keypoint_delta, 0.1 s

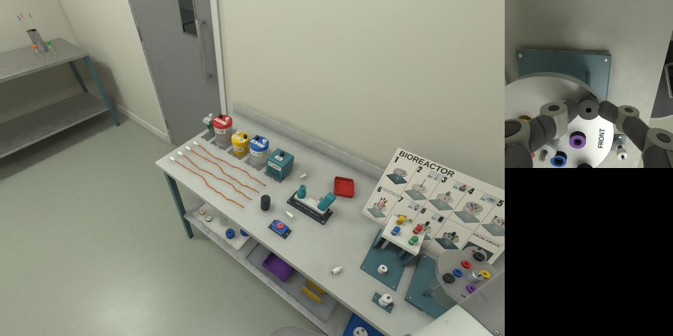R 643 705 196, -1 100 -1, -63 -1 -77, 20, tips 0 -23 175, 30 126 156, 0 20 177, -30 126 156. Base. Camera 879, 0 71 70, 100 0 0

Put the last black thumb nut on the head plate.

R500501499497500482502500523t500515495i500500500m500478491r500500500 B500500500
